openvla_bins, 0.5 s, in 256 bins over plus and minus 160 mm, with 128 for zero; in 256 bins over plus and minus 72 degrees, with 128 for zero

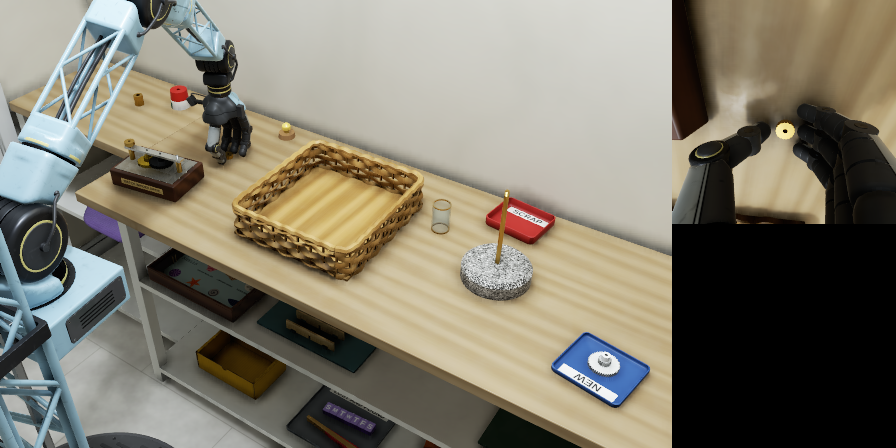R -292 -196 2034, 2 79 61, 44 -55 71, 36, tips 0 -30 176, 30 25 178, 0 29 178, -30 25 178. Base. Camera 1887, -2 -80 -60

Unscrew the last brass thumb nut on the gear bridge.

123 88 96 135 142 137 65 128 131 127 128 128 128 128 126 127 128 127 128 128 128 128
